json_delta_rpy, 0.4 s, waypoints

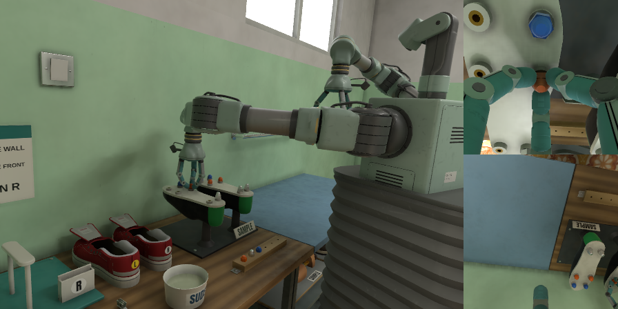R 379 -59 444, 0 0 -100, 0 100 0, 142, tips 0 -82 147, 71 41 147, -71 41 147. L 575 402 182, 0 0 -100, 83 -55 0, 11, tips 0 14 147, 12 -6 146, -12 -7 146. Base. Camera -408 833 483, 84 -51 -17, -50 -86 6

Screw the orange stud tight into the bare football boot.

{"right": {"position": {"x": -0.4, "y": -0.2, "z": 0.1}, "rotation": {"roll": 0.1, "pitch": -0.1, "yaw": 0.0}}, "left": {"position": {"x": -0.6, "y": 0.2, "z": 0.2}, "rotation": {"roll": -0.1, "pitch": -0.1, "yaw": -65.8}, "grip": 0.00, "thumb": {"thumb_x": 0.0, "thumb_y": -10.6, "thumb_z": -4.9}, "index": {"index_x": -10.8, "index_y": 6.1, "index_z": -6.1}, "middle": {"middle_x": 11.9, "middle_y": 5.5, "middle_z": -6.3}}, "base": {"forward": -0.2, "left": -0.2, "turn_left": 0.0}}
